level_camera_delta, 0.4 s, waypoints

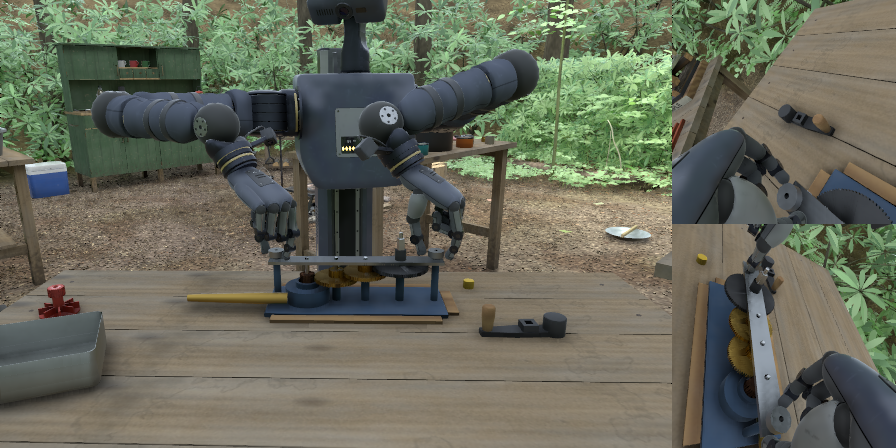R -102 264 785, 0 100 0, 81 1 -59, 17, tips 16 24 124, 15 69 126, 7 44 65, -10 43 57, -22 42 52. L 158 264 773, 0 100 1, -88 0 47, 18, tips 16 -24 124, 15 -70 125, 6 -44 65, -10 -43 57, -22 -41 51. Base. Camera 360, 0 27 96, 100 1 0

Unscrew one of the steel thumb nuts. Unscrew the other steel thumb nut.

R500501500500581500501t500500500m500500508r500498507l501498506 L500501500500581501501t500500500i500500500m500501508r500502508l501502508 B500500500
